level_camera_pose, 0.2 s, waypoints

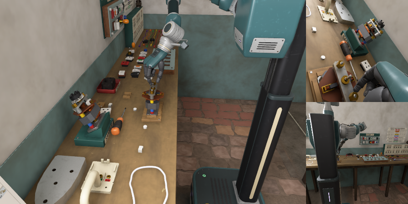R 6 438 920, 0 100 1, -84 0 -54, 10, tips 15 29 124, 15 65 125, 6 43 74, -10 40 66, -21 39 59. Base. Camera 1375, 0 51 86, 100 0 0
R501610480500600501416500446010t500500500i500500500m500500500r500500500l500500500 B500500500

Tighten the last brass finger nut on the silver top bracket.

R501609480500600500439500420005t500503500i500497499m500500499
